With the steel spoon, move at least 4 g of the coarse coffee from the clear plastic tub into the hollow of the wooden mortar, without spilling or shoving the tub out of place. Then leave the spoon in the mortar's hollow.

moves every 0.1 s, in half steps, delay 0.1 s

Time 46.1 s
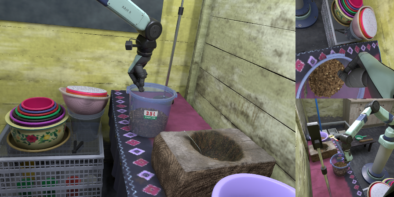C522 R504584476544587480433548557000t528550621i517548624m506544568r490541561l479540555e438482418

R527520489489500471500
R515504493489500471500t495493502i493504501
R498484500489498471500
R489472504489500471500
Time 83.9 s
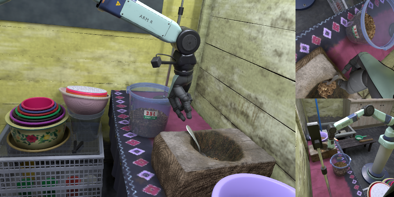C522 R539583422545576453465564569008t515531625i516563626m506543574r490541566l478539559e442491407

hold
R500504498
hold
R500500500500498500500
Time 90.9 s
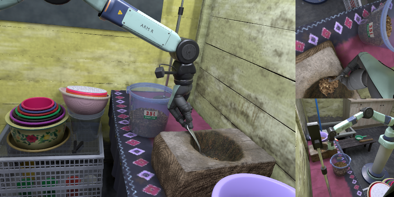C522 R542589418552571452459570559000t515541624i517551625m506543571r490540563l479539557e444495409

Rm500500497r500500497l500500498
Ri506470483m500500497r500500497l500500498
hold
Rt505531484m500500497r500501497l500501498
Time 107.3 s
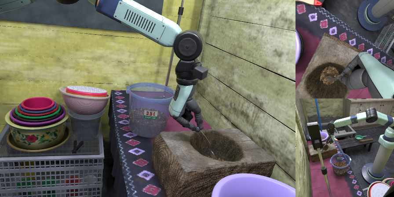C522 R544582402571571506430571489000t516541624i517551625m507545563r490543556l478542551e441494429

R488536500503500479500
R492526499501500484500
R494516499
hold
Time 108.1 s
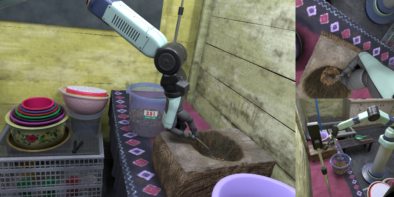C522 R542588402579561507440579490000t516541624i517551625m507545563r490543556l478542551e439490432

Rt501507498i501494498
Rt500499500i500501500
Rt500497500i499503500
Rt500495500i499506500m500500501r500500501
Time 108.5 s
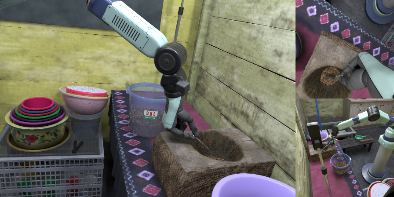C522 R542588402579561507440579490000t515539624i516553626m507545563r490543556l478542551e439490432

Rt500490500i499511499m500501503r500499502l500500503
Rt500492500m500498506r500498506l500499504
Rt500495500i500506500m500496506r500499504l500499503
Rt500499500i500501500m500498506r500499506l501498505
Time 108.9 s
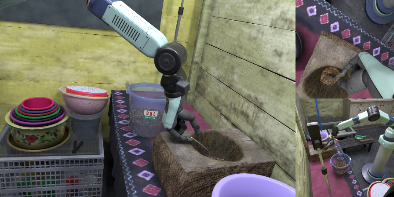C522 R542588402579561507440579490008t515531624i516563625m507544567r490541560l478541554e439490432

Rm500500505r500499505l501498503
Rt499498500i499502500l501499503
R492498499r500500502l500500502
R482496499t500498500m499500501
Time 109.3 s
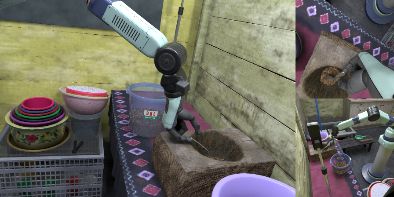C522 R542588402579561507440579490010t515529624i515565625m507543573r490540565l479539558e439490432

R469490497r500500501
R461484495t500493500i500507500
R452468492t500490500i500509500m500500501
R446450493
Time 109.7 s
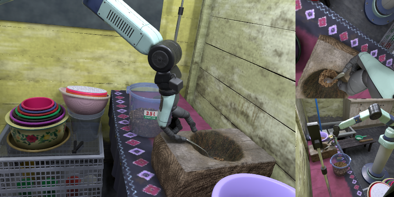C522 R537586402579561507440579490016t515525624i515569625m506543574r490540566l478539559e437486433

R440428494i500504500
R434414493
R434406491
R436410493
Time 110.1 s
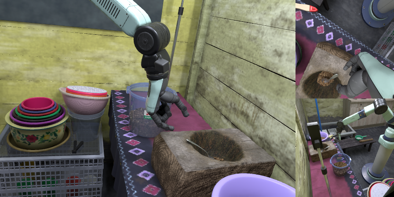C522 R527575400579561507440580490026t515518624i515575625m506543575r490540566l478539559e429474435

R446422493
R459440495
R475462494
hold
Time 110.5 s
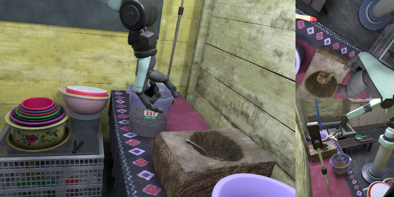C522 R518562399579561507440579490026t515518624i515575625m506543575r490540566l478539559e419462435

R498496500
hold
hold
hold
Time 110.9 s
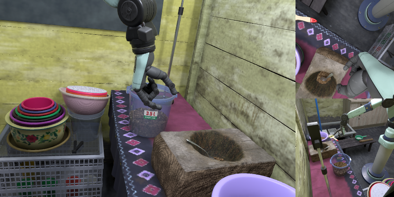C522 R517561399579561507440579490026t515518624i515575625m506543575r490540566l478539559e418460436

hold
hold
hold
hold
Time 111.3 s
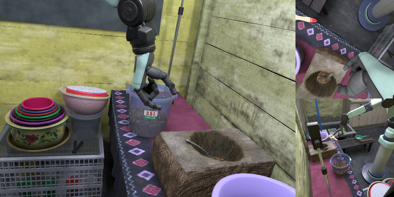C522 R517561399579561507440579490026t515518624i515575625m506543575r490540566l478539559e418460436

hold
hold
hold
hold
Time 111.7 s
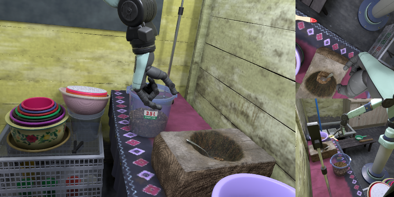C522 R517561399579561507440579490026t515518624i515575625m506543575r490540566l478539559e418460436

done
